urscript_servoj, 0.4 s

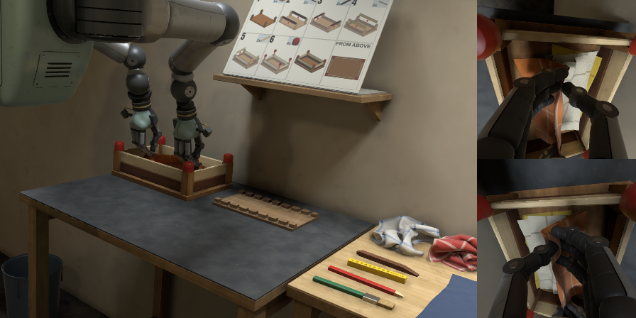R joints 92 7 -117 69 -61 -3 -16, 660 -57 93, 25 -4 -97, -95 16 -26, 0, tips 0 -6 143, 23 2 144, 0 11 147, -23 2 144. L joints 94 17 -122 73 -52 1 -41, 681 129 90, 26 -4 -97, 95 -16 26, 0, tips 0 16 143, 23 6 144, 0 -1 147, -23 -9 145. Torso joints 791. Base. Camera -617 -862 480, 87 44 -24, 47 -88 9
servoj([1.6124, 0.1242, -2.0480, 1.2079, -1.0654, -0.0535, -0.2835]) # right
rq_move(255) # right
set_thumb([0.000, -0.006, 0.143]) # right
set_index([0.023, 0.002, 0.144]) # right
set_middle([0.000, 0.011, 0.147]) # right
set_ring([-0.023, 0.002, 0.144]) # right
servoj([1.6491, 0.3046, -2.1300, 1.2687, -0.9014, 0.0190, -0.7118]) # left
rq_move(255) # left
set_thumb([0.000, 0.016, 0.143]) # left
set_index([0.023, 0.006, 0.144]) # left
set_middle([0.000, -0.001, 0.147]) # left
set_ring([-0.023, -0.009, 0.145]) # left
set_torso([0.791])
set_base([0.000, 0.000, 0.0000])

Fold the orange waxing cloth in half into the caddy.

servoj([1.5833, 0.1128, -2.0652, 1.1471, -1.0162, -0.0683, -0.3186]) # right
set_thumb([0.000, 0.001, 0.140]) # right
set_index([0.023, 0.003, 0.143]) # right
set_middle([0.000, 0.002, 0.144]) # right
servoj([1.6179, 0.2724, -2.1404, 1.1973, -0.8664, 0.0061, -0.7364]) # left
set_thumb([0.000, 0.009, 0.140]) # left
set_middle([0.000, 0.006, 0.144]) # left
set_ring([-0.023, -0.009, 0.144]) # left
set_base([0.000, 0.000, -0.0002])
